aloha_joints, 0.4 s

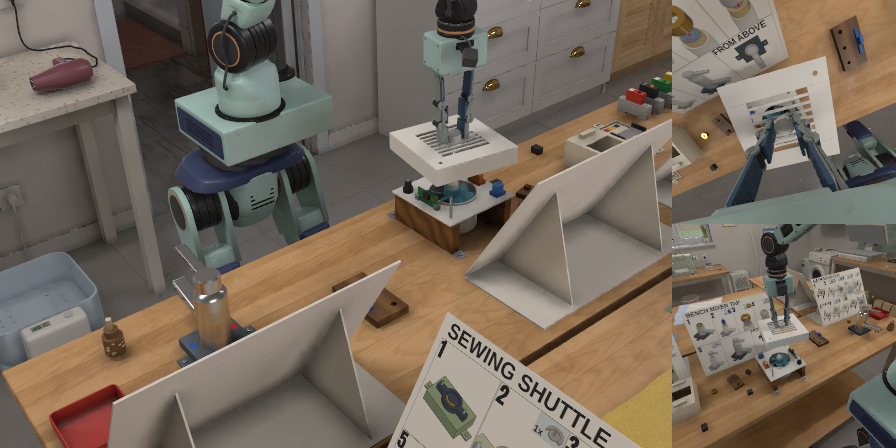R joints -19 18 4 102 -1 60 34, 460 177 237, 0 0 -100, -18 -98 0, 31. Torso joints 418. Base. Camera 1465 -778 921, -70 48 -54, 59 81 -5
[-0.334, 0.321, 0.068, 1.777, -0.024, 1.046, 0.596, 0.22, 0.418, 0.000, 0.000, 0.000]

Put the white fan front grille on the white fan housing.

[-0.375, 0.328, 0.120, 1.854, -0.044, 0.965, 0.516, 0.00, 0.418, 0.000, 0.000, 0.000]
